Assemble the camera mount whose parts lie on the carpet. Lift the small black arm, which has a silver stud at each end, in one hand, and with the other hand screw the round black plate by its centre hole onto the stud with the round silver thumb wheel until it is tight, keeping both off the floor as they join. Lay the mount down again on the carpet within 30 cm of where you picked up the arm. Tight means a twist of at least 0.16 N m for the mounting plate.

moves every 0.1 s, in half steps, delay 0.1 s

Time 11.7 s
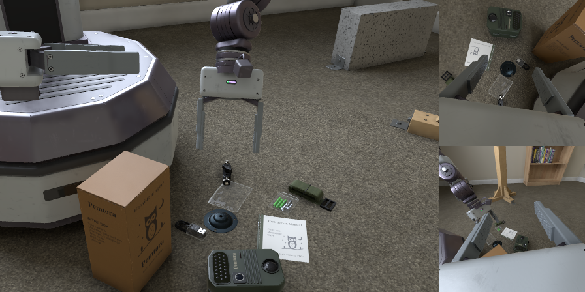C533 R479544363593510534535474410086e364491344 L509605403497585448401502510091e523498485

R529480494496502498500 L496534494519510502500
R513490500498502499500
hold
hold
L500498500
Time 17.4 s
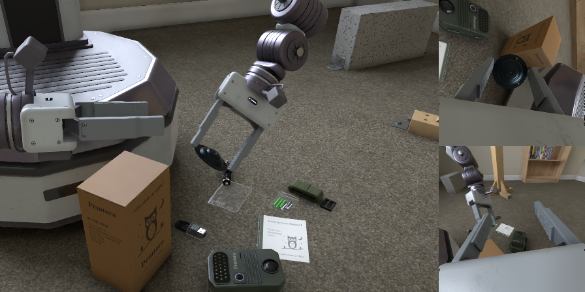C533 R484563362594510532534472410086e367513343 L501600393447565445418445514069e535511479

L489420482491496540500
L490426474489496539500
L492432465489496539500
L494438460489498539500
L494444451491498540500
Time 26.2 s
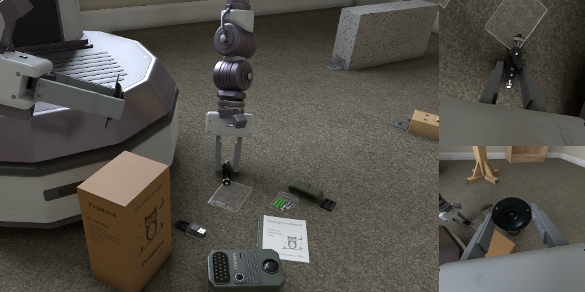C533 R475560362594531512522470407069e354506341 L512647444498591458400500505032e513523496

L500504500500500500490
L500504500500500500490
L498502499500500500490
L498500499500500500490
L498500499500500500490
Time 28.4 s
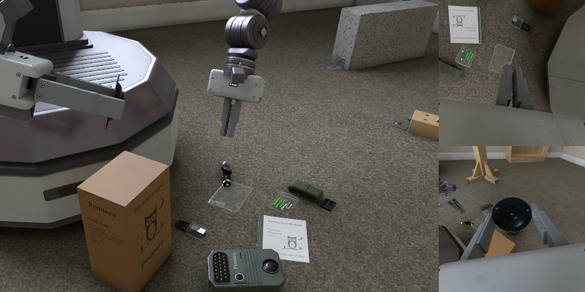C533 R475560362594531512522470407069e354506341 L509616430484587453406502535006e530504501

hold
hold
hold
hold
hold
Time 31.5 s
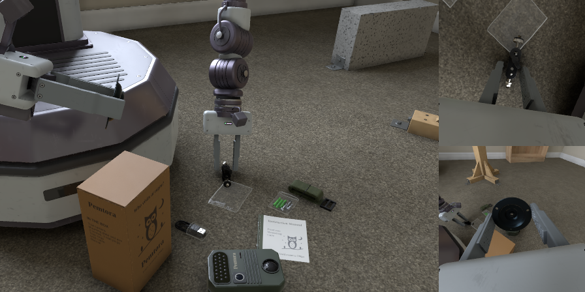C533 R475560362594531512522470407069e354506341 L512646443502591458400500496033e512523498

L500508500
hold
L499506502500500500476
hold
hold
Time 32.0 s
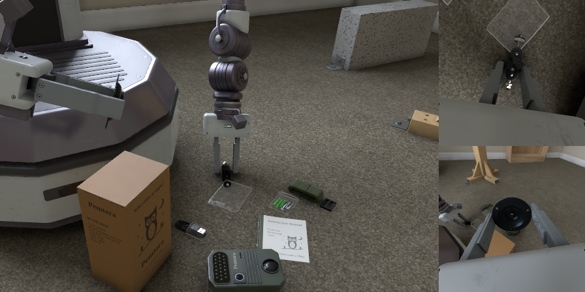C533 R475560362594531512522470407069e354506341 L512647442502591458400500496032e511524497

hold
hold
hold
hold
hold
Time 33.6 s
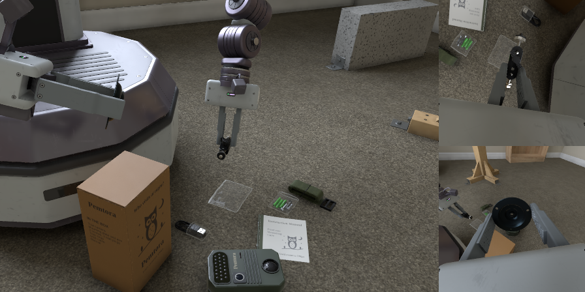C533 R475560362594531512522470407069e354506341 L510621431490587453403502523019e528507501

L490398430487540499500
L492406426487540499500
L497414420488542501500
L500424414488542501500
L503432407489540499500
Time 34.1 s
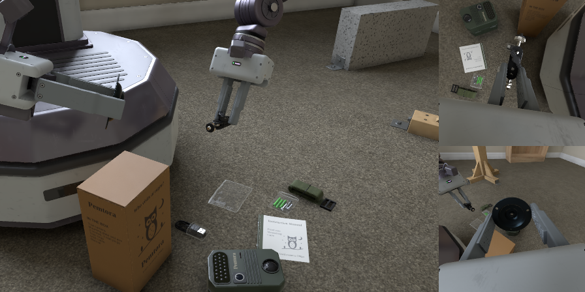C533 R475560362594531512522470407069e354506341 L507597414474583450416506554019e539496495

R504500502 L504442399487540499500
R510502502 L508450396487540499500
R516504503 L509456392489540499500
R519504502 L511460389489540499500
R521506503 L511462389489540499500
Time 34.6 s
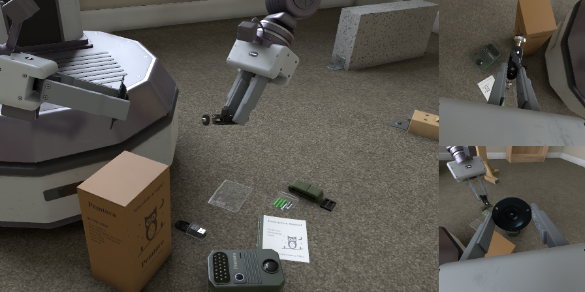C533 R477560362594531512522470407069e355507341 L508584390458578454439513578019e543499478

R521506503 L508464391487540499500
R521506503 L491462404487540499500
R519506502 L468462422488540497500e507470387
R518504504 L445464451490536498500e509462416
R514502502 L439470479493528497500e507470451
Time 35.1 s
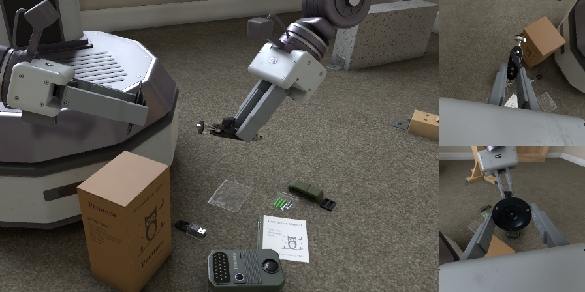C533 R482562362594531512522470407069e360510341 L507576366444574463468521592019e544499449

R508500501 L454482495496516500500e501490478
hold
hold
hold
R506500501 L499498502
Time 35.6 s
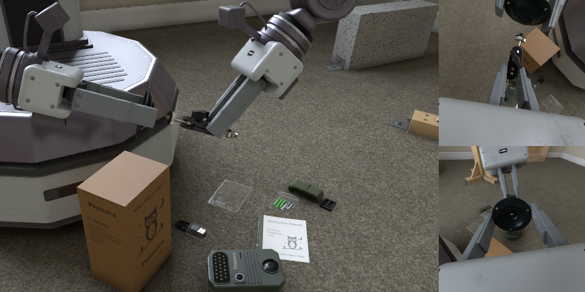C533 R484563363594531512522470407069e362510341 L499572363440573468480525595019e545495442

R512502503
R516504503500502500500
R517506501
R516504503
R513502501
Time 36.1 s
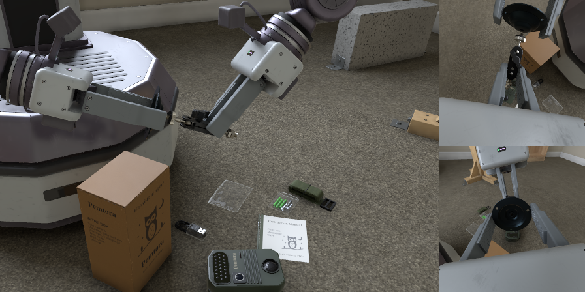C533 R487564363595531511521470407069e365512342 L499572363440573468480525595019e545495443

R508500501
R506500501503502499500
R504500500521508503500
R504500500543514506500
R503498499575524510500
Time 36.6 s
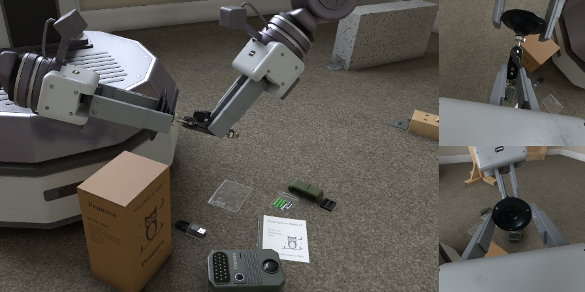C533 R488564363594531511519478404069e366513343 L499572363440574468480524595019e545495443

R502498501600534512500
R502498501616540515500
R502498501620540515500
R502498501619540514500e493520521
R502500501620540515500
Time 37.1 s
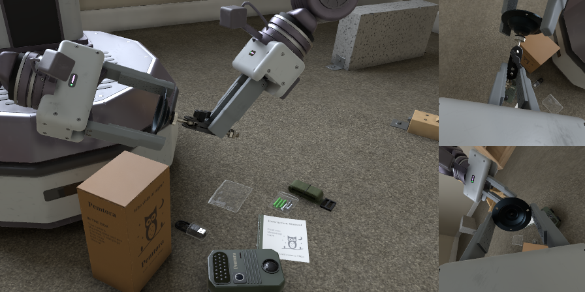C533 R488564363594531511490559420069e363517347 L499572363440574468480524595019e545495443

R504498502619538514500
R502498501620540515500
R502498501620540515500
R502498501619540514500
R504498502621540513500
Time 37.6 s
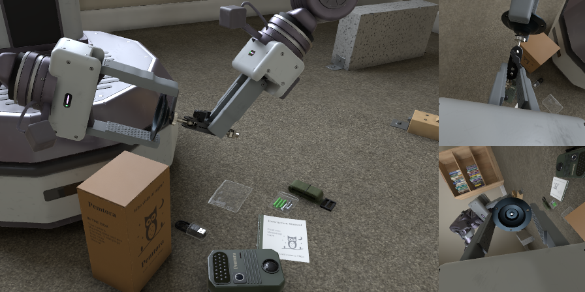C533 R488564363594531511468594510069e361522352 L499572363441574468480524595019e545495443

R504498502621540513500
R502498501621538513500e500518524
R502498501619538514500
R502498501619540514500
R502498501620540515500
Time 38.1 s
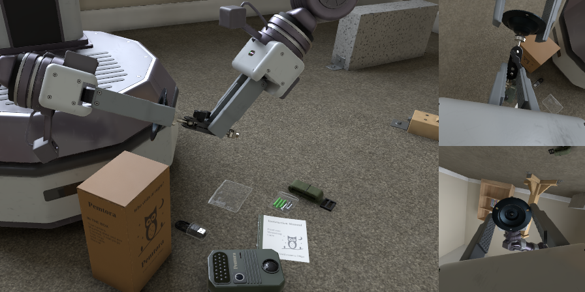C533 R489564363594531512477536590069e360526359 L499572363441574468480524595019e545495443

R502498501619540514500
R502498501619540514500
R502498501620540515500
R502498501620538515500
R502498501620540515500e509516528
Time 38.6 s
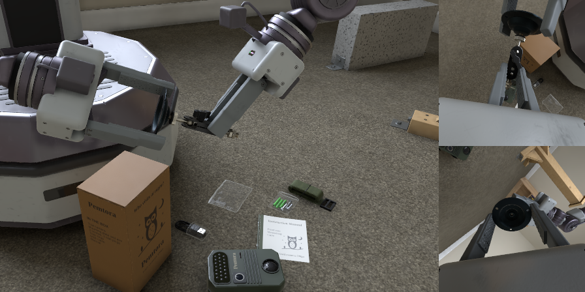C533 R488564363594531511509442581069e360531367 L499572363440574468480524595019e545495443

R502498501619540514500
R502498501620540515500
R502498501612536514500
R496496500577526509500
R491496500
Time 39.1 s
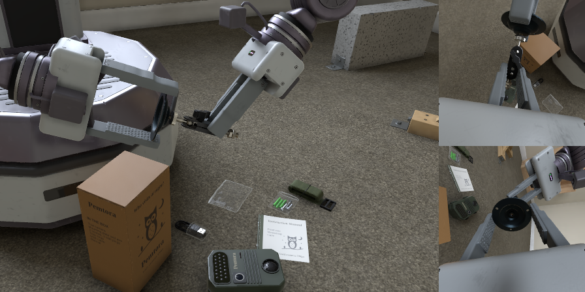C533 R488564363594531511532405495069e362535374 L499572363440574468480524595019e545495443

hold
R496496500
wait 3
R496496498501500498510
R496496498501500498508
hold
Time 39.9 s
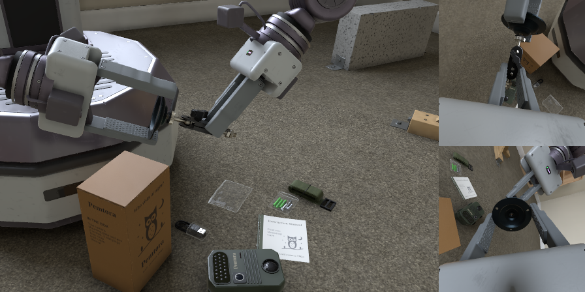C533 R488564363594532511533406487070e361536376 L499572363440574469480524595019e545495442

hold
R502500501493496497500
R505502502477492496500
R506500501451484493500
R504500502419474490500
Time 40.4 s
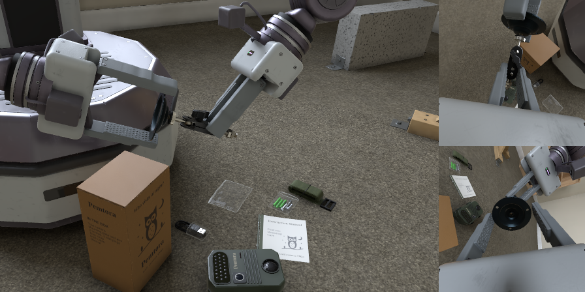C533 R488564363595531511531405493077e361536375 L499572363440574468480525595019e545495443

R500498500398468487500
R499498502388464484500
R500498500387462484500e493480462
R500498500386462485500
R498498499386464485500
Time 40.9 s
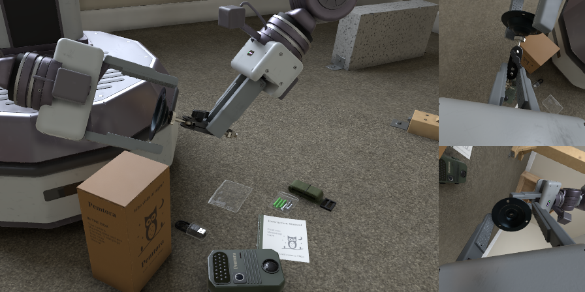C533 R489564363595530511514429569077e360533369 L499572363440574468480525595019e545495443

R497498501386464485500
R497500501386464485500
R500498500386462485500
R500498500387462484500
R500498500387462484500e503478469
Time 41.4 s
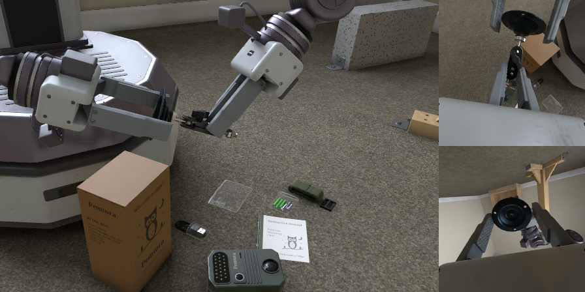C533 R488564363594531511483516597077e359528362 L499572363440574468480525595019e545495443

R497500501387464484500
R500498500386464485500
R499500502386464485500
R500498500386464485500
R497498501386464485500
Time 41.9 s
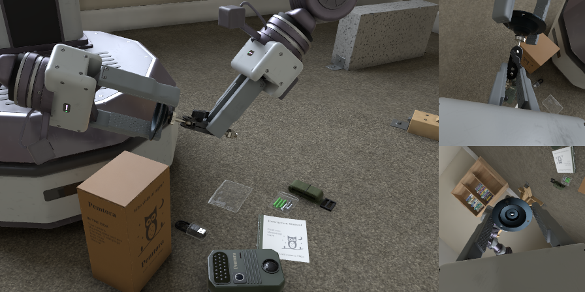C533 R489564363595531511467588535077e360523355 L499572363440574468480525595019e545495443

R497498501388464484500e511478472
R499498502386462485500
R500498500386462485500
R500498500386464485500
R500500500387464484500
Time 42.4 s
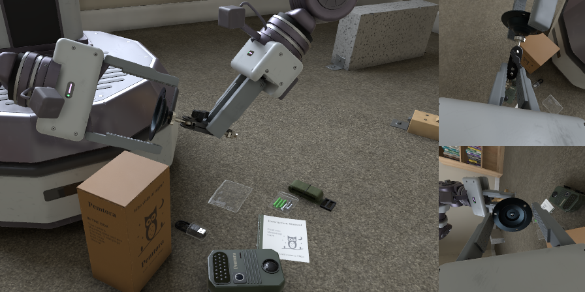C533 R488564363594531511482578440077e362518349 L499572363440574468480524595019e545495443

R500498500387464484500
R500498500388462486500
R500498500408470489500
R499498502448484494500
hold
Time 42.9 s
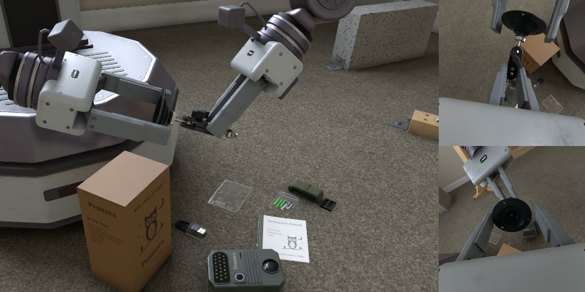C533 R489564363594531511512501401077e365514344 L499572363440574468480525595019e545495443

hold
R498498499503500499486
hold
hold
hold
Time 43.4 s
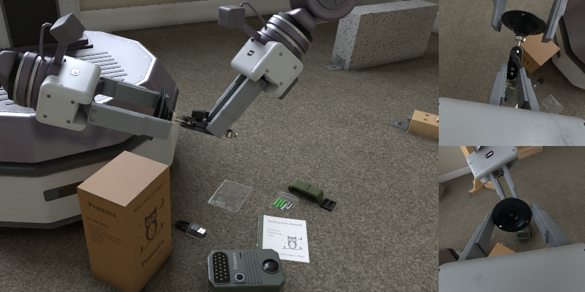C533 R488564363595530511514493401070e365514344 L499572363440574468480525595019e545495443

hold
hold
R500500500523506504500
R500500500564520509500
R499500502600532512500e492514514
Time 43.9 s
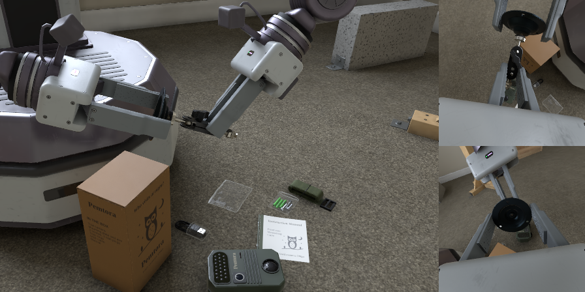C533 R488564363595531511513497401069e365514344 L499572363440574468480524595019e545495443

R499498502614538515500
R499498502618538516500
R499498502616536515500
R499498502617536514500
R499498502617538514500
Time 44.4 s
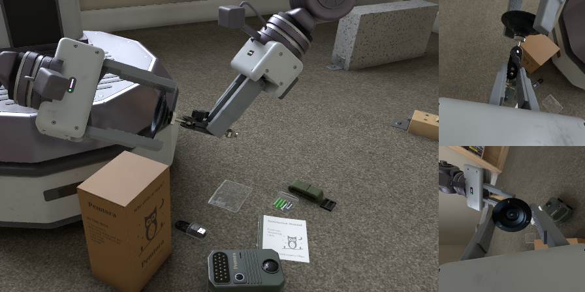C533 R488564363594531511482575437069e362518349 L499572363440574468480524595019e545495443

R499496502617538514500
R499496502617538514500
R499496502620538513500 L500498500499500502500
R500498500617538514500e496518524 L500498500
R500498500617538514500
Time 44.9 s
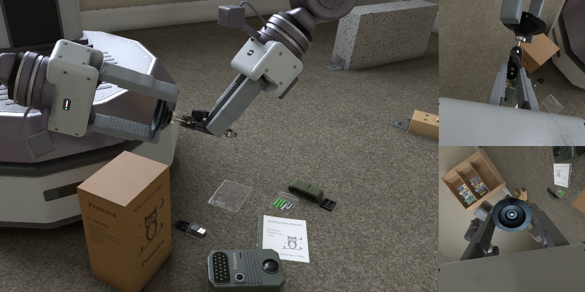C533 R488564363594531511467588534069e360524355 L499572363440574469481525595019e545495443

R498498499617538514500
R498498499617540514500
R500498500618540516500
R500498500618538516500
R498498499616538515500e502516525
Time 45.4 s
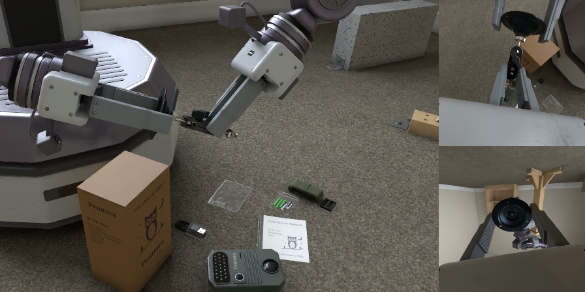C533 R488564363594531511484514598069e360528362 L499572363440573468480525595019e545495443

R497498501617538514500
R499498502617538514500
R500498500617538514500
R500496500619538514500
R498496499617538514500e508514526
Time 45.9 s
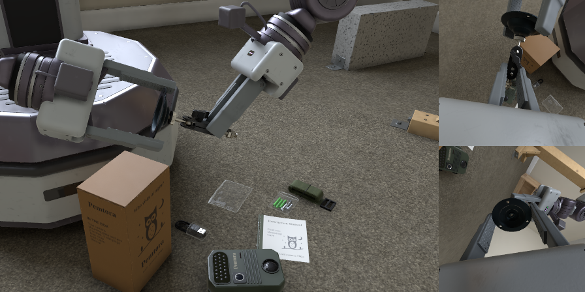C533 R489564363594531511516427566069e360533370 L499572363440573468480524595019e545496443

R497496501617538514500
R497498501593530509500
R498498499553516504500
hold
R498496499503500499500
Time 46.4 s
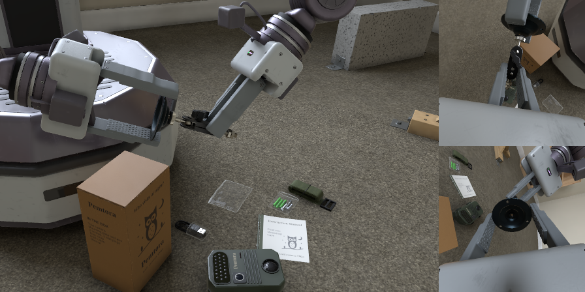C533 R489564363594531511532406488069e362536376 L499572363440574468480525595019e545495443

hold
hold
R498498499499500497510
R498498499499500497508
hold
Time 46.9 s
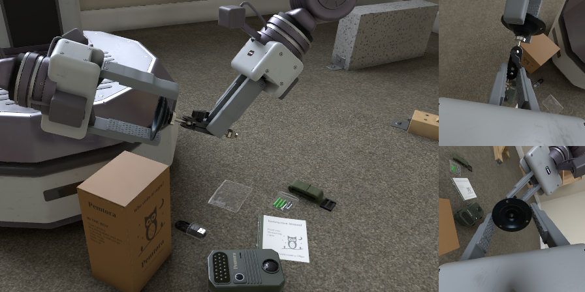C533 R489564363594531511532406486072e362536375 L499572363440573468480525595019e545495443

hold
R499498502494498499500
R499498502456486495500
R500498500415474488500
R498498499390464485500
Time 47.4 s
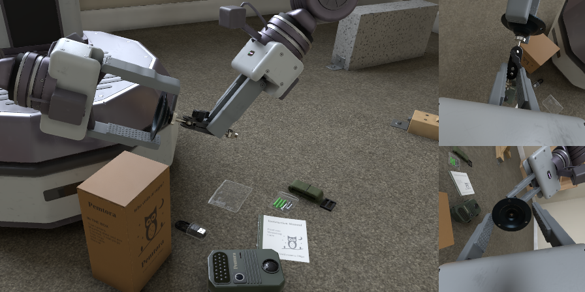C533 R488564363594531511531405504077e362536375 L499572363440573468480525595019e545495443

R499498502384462485500
R500498500384462485500
R499498502382462484500
R498498499382462484500
R499498502384462485500e499478464
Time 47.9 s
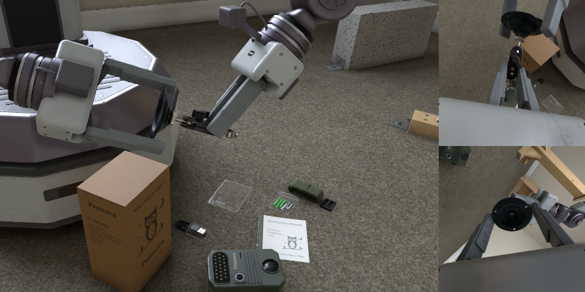C533 R488564363595531511505451587077e360532368 L499572363440573468480525595019e545495443

R500500500384462485500
R498498499382462484500
R498498499382462484500
R499498502382462484500
R499498502382462484500
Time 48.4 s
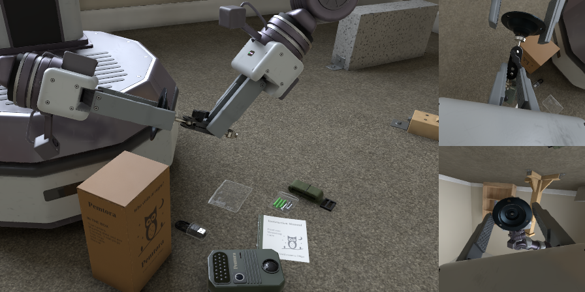C533 R488564363595531511475545586077e359527360 L499572363440573468480525595019e545495443

R500498500384462485500
R498498499382462484500e508478468
R498500499384464485500
R499500502384464485500
R499498502382462484500
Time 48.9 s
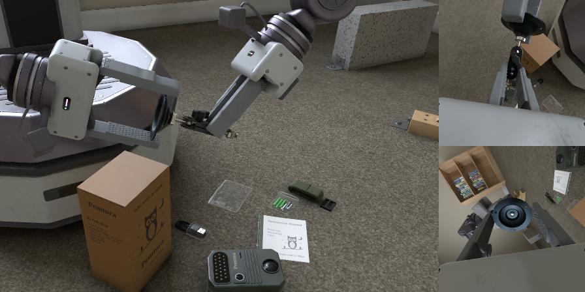C533 R488564363595530511469595501077e361522353 L499572363440573468480525595019e545496443

R500498500382462484500
R498498499381462486500
R500498500384462485500e516476474
R500498500384462485500
R499500502382462484500
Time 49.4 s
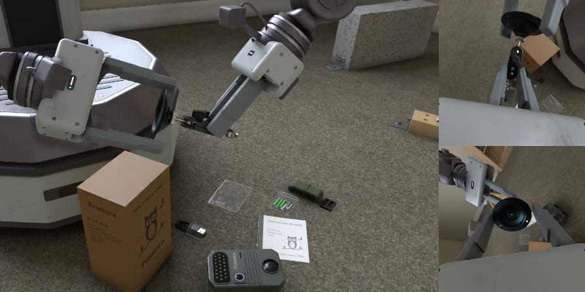C533 R488564363595531511493553415077e363517348 L499572363440573468480525595019e545495443

R499500502388464484500
R499498502425476490500
hold
hold
R500498500500500500487
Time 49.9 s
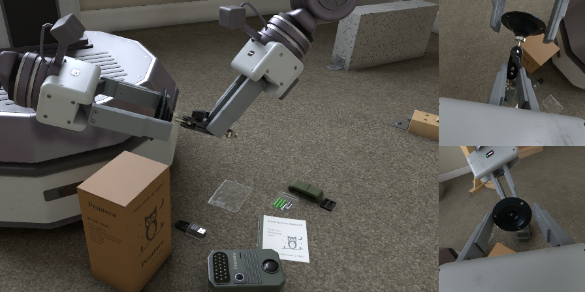C533 R488564363594531511514493401077e365514344 L499572363440573468480525595019e545495443

hold
hold
hold
hold
R498498499500500500494
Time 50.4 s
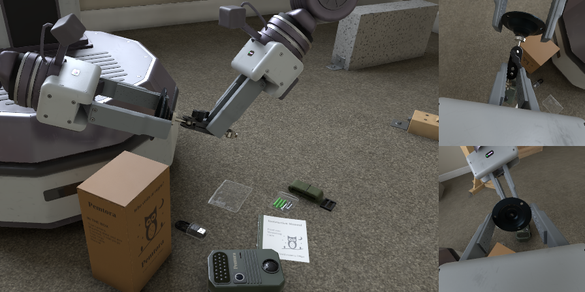C533 R489564363594531511514493401069e365514344 L499572363440573468480525595019e545495443

R498498499506502501500
R498498499544514505500
R499498502585528510500
R499498502611536513500
R499498502616538515500e490518517
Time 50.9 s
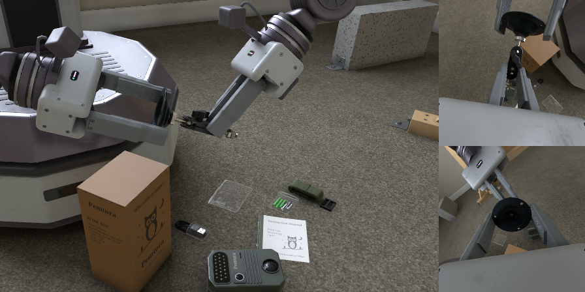C533 R489564363595531511502528404069e364515345 L499572363440573468480524595019e545495443

R497498501617538514500
R497498501619538514500
R497498501617536514500
R499496502617536514500
R499496502617538514500
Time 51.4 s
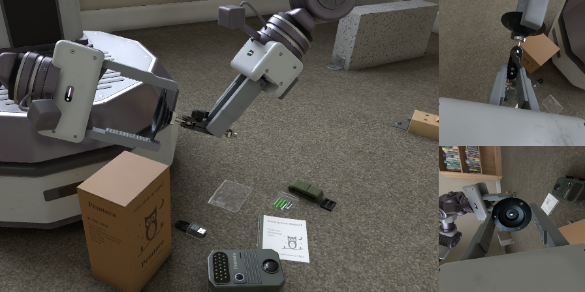C533 R488564363594531511473592473069e361520351 L499572363440574468480524595019e545496443

R499496502619538514500
R498498499620538513500e496518524
R498498499617538514500
R498498499617538514500
R498498499616540515500
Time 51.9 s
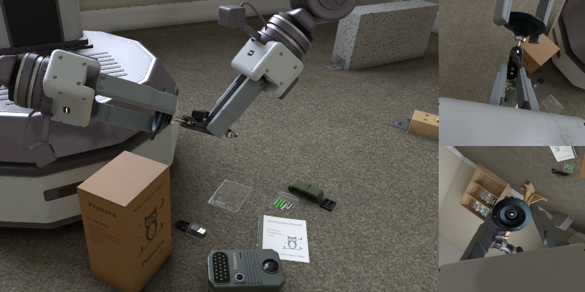C533 R489564363594531512470567568069e360525357 L499572363440573468480525595019e545495443

R498498499619540514500
R498498499618538516500
R498498499616538515500e502516525
R497498501616538515500
R499498502619538514500
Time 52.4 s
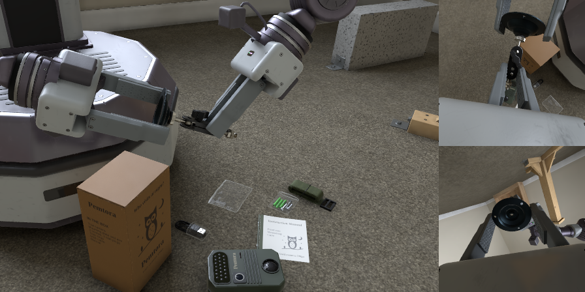C533 R489564363594531511496476597069e360529364 L499572363440573468480524595019e545496443

R497498501617538514500
R497498501617538514500
R497496501617536514500
R498496499617536514500e508514526
R500496500611534513500
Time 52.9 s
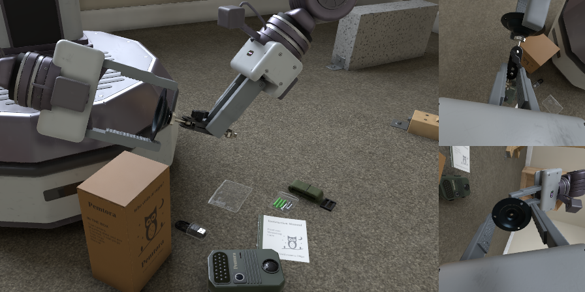C533 R488564363594531511527409531069e361534372 L499572363440573468480524595019e545495443

R500498500574524507500
R497498501534512502500
hold
R498496499
hold
R498496499498500499510
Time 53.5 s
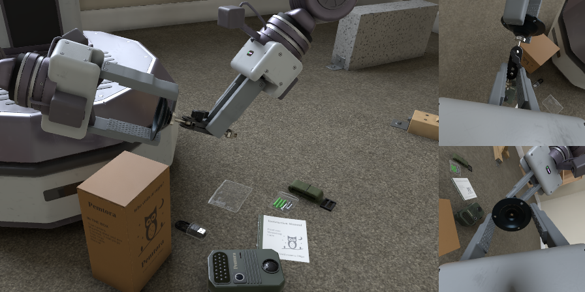C533 R489564363594531511532406486069e362536376 L499572363440574469480524595019e545495442

R498496499499500497508
hold
hold
R499498502475492497500
R499500502435478493500
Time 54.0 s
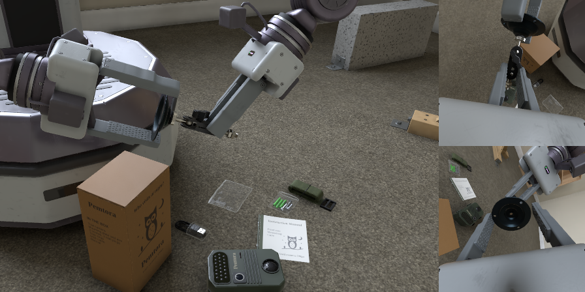C533 R488564363595530511532406486077e362536376 L499572363440573468480525595019e545495443

R500498500400468488500
R498498499386464485500
R499498502382462484500e493480462
R500498500382462484500
R500498500382462484500
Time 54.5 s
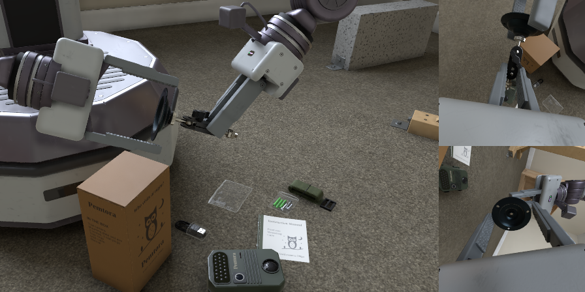C533 R488564363594531511518422560077e360533370 L499572363440573468480525595019e545495443

R497498501382462484500
R497498501384462485500
R498498499384462485500
R500500500381462486500
R500500500381462486500
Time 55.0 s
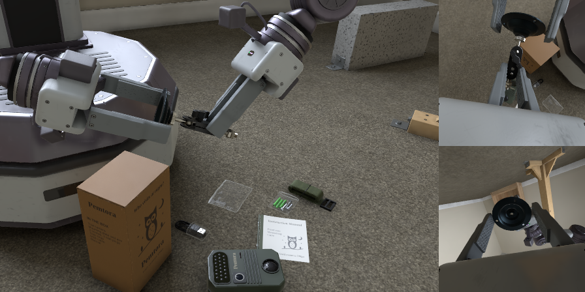C533 R488564363595530511486507599077e359528362 L499572363440573468480525595019e545495443

R500498500381462486500
R499498502382462484500e506476468
R499498502382462484500
R498498499382462484500
R498498499384462485500
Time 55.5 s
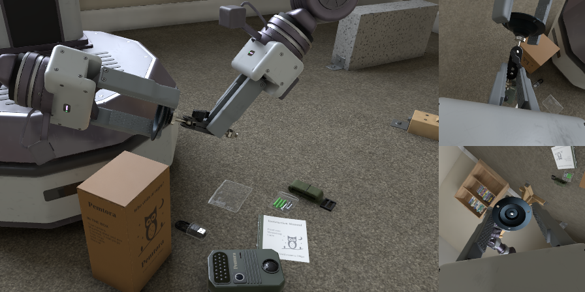C533 R489564363595530511468586541077e360523355 L499572363440573468480525595019e545495443

R500498500384462485500
R499500502384462485500
R500498500382462484500
R498498499382462484500
R500498500381462486500
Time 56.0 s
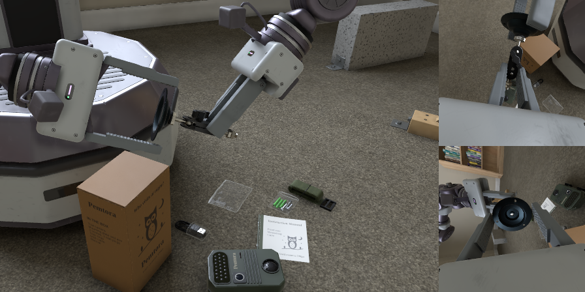C533 R488564363595530511481580444077e362519349 L499572363440573468480525595019e545495443

R499500502384464485500e516478474
R499498502382462484500
R497498501406470488500
R500498500448482494500
hold
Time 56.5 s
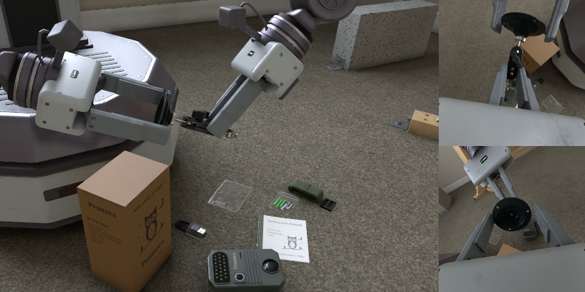C533 R488564363595531511511501401077e365514344 L499572363440573468480525595019e545495443

hold
R499498502501500498487
hold
hold
hold
